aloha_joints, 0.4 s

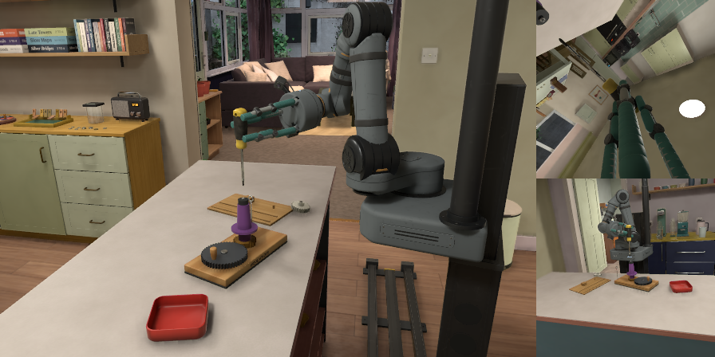R joints -57 105 3 148 28 120 -16, 403 253 318, 44 90 -7, -90 43 -3, 40. Torso joints 703. Base. Camera -56 1077 520, 42 -85 -33, -90 -43 -2
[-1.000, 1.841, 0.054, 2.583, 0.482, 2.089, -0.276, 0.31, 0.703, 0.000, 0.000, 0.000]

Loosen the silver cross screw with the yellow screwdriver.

[-1.076, 1.907, 0.107, 2.580, 0.522, 2.059, -0.285, 0.24, 0.703, 0.000, 0.000, 0.000]
